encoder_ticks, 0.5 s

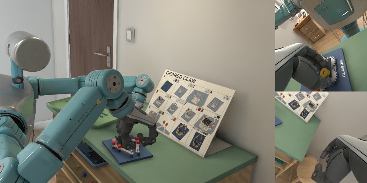R joints 139 83 -81 114 94 -90 23, 490 -392 208, 0 0 -100, 99 15 0, 8, tips 18 30 107, 18 63 108, 6 43 74. L joints 109 3 -76 47 118 -104 -93, 568 11 59, -1 -1 -100, 81 59 -1, 30, tips 16 -23 124, 24 -68 125, 7 -69 125. Torso joints 110. Base. Camera 272 -1008 574, 30 90 -30, 95 -30 5
3632,2997,1129,3340,3123,1028,2314,8,18,30,107,18,63,108,6,43,74,3291,2083,1181,2579,3396,861,993,30,16,-23,124,24,-68,125,7,-69,125,110,0,0,2048

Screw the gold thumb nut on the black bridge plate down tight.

3633,2996,1130,3340,3124,1026,2314,8,18,30,107,18,63,108,6,43,74,3299,2313,1126,2980,3323,1256,1599,29,15,-24,124,24,-68,125,7,-68,125,110,0,0,2048
